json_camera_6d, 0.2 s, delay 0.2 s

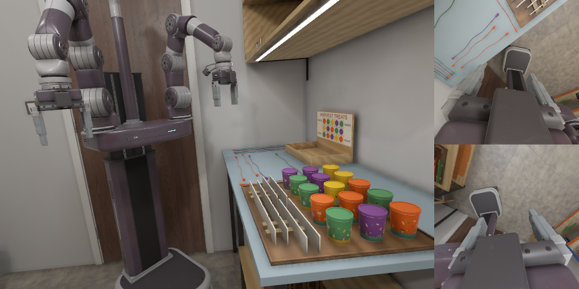R -400 -20 598, 8 98 20, -69 20 -69, 94. L 38 -172 915, 8 98 20, -69 20 -69, 94. Base. Camera 347, -8 -98 -20
{"right": {"position": [-0.400, -0.020, 0.598], "rotation": [0.715, 0.080, -0.695, -0.695, 0.199, -0.691], "gripper": 0.094}, "left": {"position": [0.038, -0.172, 0.915], "rotation": [0.715, 0.082, -0.695, -0.695, 0.199, -0.691], "gripper": 0.094}, "base": [0.000, 0.000, 0.000]}

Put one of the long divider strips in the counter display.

{"right": {"position": [-0.399, -0.020, 0.598], "rotation": [0.715, 0.081, -0.695, -0.695, 0.198, -0.692], "gripper": 0.094}, "left": {"position": [0.038, -0.172, 0.915], "rotation": [0.715, 0.081, -0.695, -0.695, 0.198, -0.691], "gripper": 0.094}, "base": [0.018, 0.059, -0.251]}
